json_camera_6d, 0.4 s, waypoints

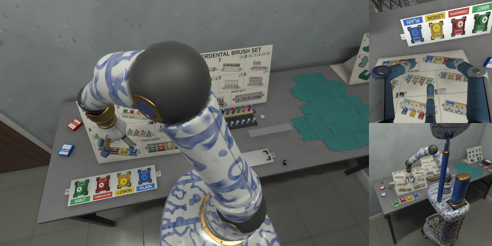R -234 76 675, -1 55 84, -88 -40 25, 70, tips 0 -42 145, 37 22 145, -37 22 146. Base. Head -10 57. Camera 799, 0 -55 -83
{"arm": {"position": [-0.234, 0.076, 0.675], "rotation": [-0.467, 0.738, -0.487, -0.884, -0.397, 0.246], "gripper": 0.070, "thumb": [0.000, -0.042, 0.145], "index": [0.037, 0.022, 0.145], "middle": [-0.037, 0.022, 0.146]}, "base": [0.000, 0.000, 0.000], "head": [-0.174, 0.988]}

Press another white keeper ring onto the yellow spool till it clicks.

{"arm": {"position": [-0.193, -0.032, 0.645], "rotation": [-0.563, 0.692, -0.451, -0.826, -0.473, 0.306], "gripper": 0.070, "thumb": [0.000, -0.043, 0.146], "index": [0.037, 0.022, 0.145], "middle": [-0.037, 0.021, 0.145]}, "base": [0.000, 0.000, 0.000], "head": [-0.174, 0.987]}
